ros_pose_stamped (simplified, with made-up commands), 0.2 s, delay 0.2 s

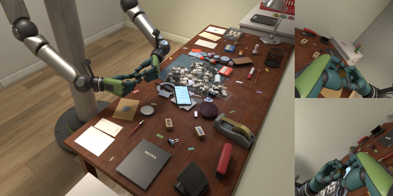R 563 59 124, 7 100 -5, 99 -7 9, 11, tips 15 31 124, 14 68 126, 7 45 62, -10 43 56, -22 42 51. L 559 58 137, -16 -96 -22, -99 17 -2, 1, tips 15 -37 124, 23 -62 124, 7 -44 73, -10 -40 66, -21 -39 59. Camera 1168 -361 648, -59 47 -65, 62 79 0
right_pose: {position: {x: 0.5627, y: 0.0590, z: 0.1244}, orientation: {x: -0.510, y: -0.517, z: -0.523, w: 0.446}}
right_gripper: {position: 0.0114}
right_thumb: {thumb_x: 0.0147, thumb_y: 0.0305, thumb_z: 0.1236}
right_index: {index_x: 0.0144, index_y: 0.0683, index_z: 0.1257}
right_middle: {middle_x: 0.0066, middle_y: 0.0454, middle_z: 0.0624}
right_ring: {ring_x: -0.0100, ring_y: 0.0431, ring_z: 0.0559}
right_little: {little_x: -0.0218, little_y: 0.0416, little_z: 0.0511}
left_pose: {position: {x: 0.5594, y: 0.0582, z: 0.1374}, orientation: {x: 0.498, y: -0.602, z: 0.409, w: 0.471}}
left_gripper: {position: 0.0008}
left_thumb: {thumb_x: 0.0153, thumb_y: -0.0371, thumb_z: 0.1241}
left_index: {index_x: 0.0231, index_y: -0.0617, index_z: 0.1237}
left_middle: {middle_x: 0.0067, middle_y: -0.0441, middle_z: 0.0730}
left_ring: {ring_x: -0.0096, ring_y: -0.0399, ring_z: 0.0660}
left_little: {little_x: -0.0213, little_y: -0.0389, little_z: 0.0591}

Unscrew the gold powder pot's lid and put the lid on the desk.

right_pose: {position: {x: 0.5614, y: 0.0585, z: 0.1237}, orientation: {x: -0.510, y: -0.517, z: -0.522, w: 0.447}}
right_gripper: {position: 0.0000}
right_thumb: {thumb_x: 0.0163, thumb_y: 0.0468, thumb_z: 0.1181}
right_index: {index_x: 0.0176, index_y: 0.0476, index_z: 0.1194}
right_middle: {middle_x: 0.0066, middle_y: 0.0455, middle_z: 0.0624}
right_ring: {ring_x: -0.0104, ring_y: 0.0429, ring_z: 0.0562}
right_little: {little_x: -0.0212, little_y: 0.0408, little_z: 0.0512}
left_pose: {position: {x: 0.5614, y: 0.0613, z: 0.1394}, orientation: {x: 0.496, y: -0.602, z: 0.410, w: 0.473}}
left_gripper: {position: 0.0019}
left_thumb: {thumb_x: 0.0152, thumb_y: -0.0355, thumb_z: 0.1242}
left_index: {index_x: 0.0225, index_y: -0.0630, index_z: 0.1240}
left_middle: {middle_x: 0.0066, middle_y: -0.0439, middle_z: 0.0737}
left_ring: {ring_x: -0.0097, ring_y: -0.0401, ring_z: 0.0655}
left_little: {little_x: -0.0212, little_y: -0.0395, little_z: 0.0584}
